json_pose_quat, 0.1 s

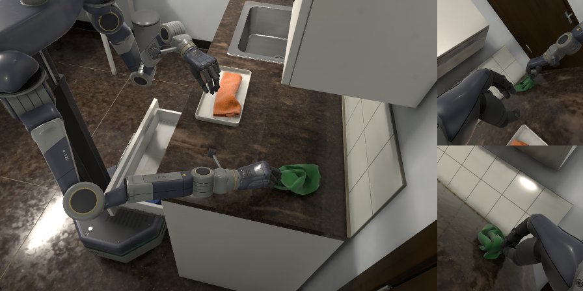R 734 -120 960, 62 29 -73, 66 30 69, 0, tips 14 41 124, 24 49 125, 6 53 124, -10 43 56, -22 41 51. L 475 99 1079, 47 -33 -82, -68 46 -57, 29, tips 15 -25 124, 24 -69 126, 6 -69 126, -10 -40 66, -21 -39 60. Base. Camera 658 -655 1761, -11 61 -79, 97 23 3
{"right": {"position": [0.734, -0.120, 0.960], "rotation": [0.197, 0.500, 0.783, 0.313], "gripper": 0.000, "thumb": [0.014, 0.041, 0.124], "index": [0.024, 0.049, 0.125], "middle": [0.006, 0.053, 0.124], "ring": [-0.010, 0.043, 0.056], "little": [-0.022, 0.041, 0.051]}, "left": {"position": [0.475, 0.099, 1.079], "rotation": [0.138, -0.445, 0.843, -0.267], "gripper": 0.029, "thumb": [0.015, -0.025, 0.124], "index": [0.024, -0.069, 0.126], "middle": [0.006, -0.069, 0.126], "ring": [-0.010, -0.040, 0.066], "little": [-0.021, -0.039, 0.060]}, "base": [0.000, 0.000, 0.000]}

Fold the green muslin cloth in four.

{"right": {"position": [0.730, -0.121, 0.969], "rotation": [0.221, 0.533, 0.753, 0.316], "thumb": [0.017, 0.056, 0.118], "index": [0.021, 0.041, 0.122], "middle": [0.005, 0.048, 0.122], "ring": [-0.011, 0.043, 0.056], "little": [-0.021, 0.041, 0.052]}, "left": {"thumb": [0.015, -0.026, 0.124], "middle": [0.006, -0.069, 0.125]}}
